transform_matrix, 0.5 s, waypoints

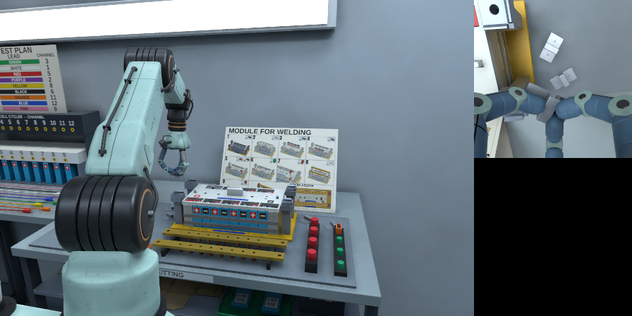R 574 169 148, -11 7 -99, 56 83 -1, 10, tips 0 -17 132, 9 7 131, -9 7 131. Base. Camera -449 -319 526, 93 24 -28, 25 -97 -3
matrix: -0.819 0.562 -0.115 0.574 0.558 0.827 0.071 0.169 0.135 -0.006 -0.991 0.148; gripper: 0.010; thumb: 0.000 -0.017 0.132; index: 0.009 0.007 0.131; middle: -0.009 0.007 0.131
base: 0.000 0.000 0.000

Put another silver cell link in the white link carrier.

matrix: -0.976 0.132 -0.170 0.581 0.128 0.991 0.035 0.025 0.173 0.013 -0.985 0.154; gripper: 0.000; thumb: 0.000 -0.009 0.127; index: 0.009 -0.001 0.129; middle: -0.010 0.000 0.130
